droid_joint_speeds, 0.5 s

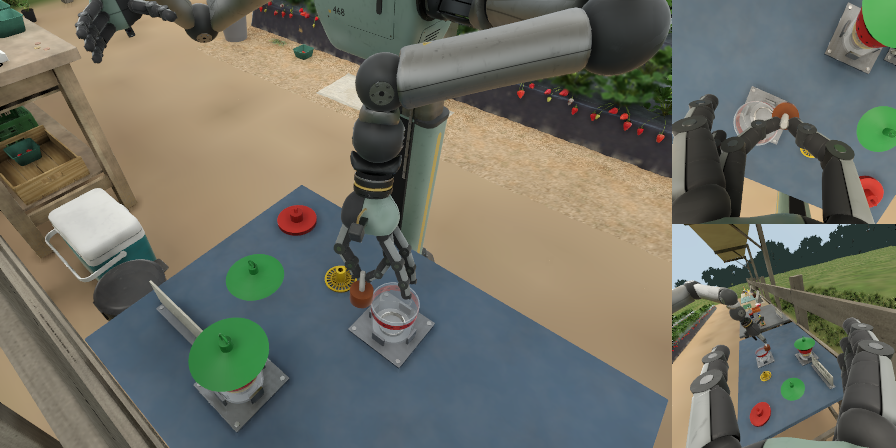R joints 35 46 1 107 -68 27 162, 560 -174 462, 29 95 -7, 94 -30 -14, 126, tips 0 -75 145, 23 74 147, 0 74 147, -23 74 147. L joints 111 59 -118 117 -75 -14 -104, 526 355 183, 29 16 -94, 36 -93 -5, 5, tips 0 12 145, 23 -80 144, 0 -10 146, -23 -78 145. Torso joints 820. Camera 871 627 748, -50 -49 -72, -68 73 -2

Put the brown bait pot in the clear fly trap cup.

[0.00, 0.00, -0.01, -0.01, 0.00, 0.00, -0.01, 0.00, 0.000, 0.000, 0.000, 0.000, 0.000, 0.000, 0.000, 0.000, 0.000, 0.000, 0.000, 0.000, 0.05, 0.35, -0.03, 0.18, -0.07, -0.08, -0.12, 1.00, 0.000, 0.006, 0.002, 0.000, -0.011, -0.005, 0.000, -0.010, 0.006, 0.000, -0.007, -0.003, 0.000]
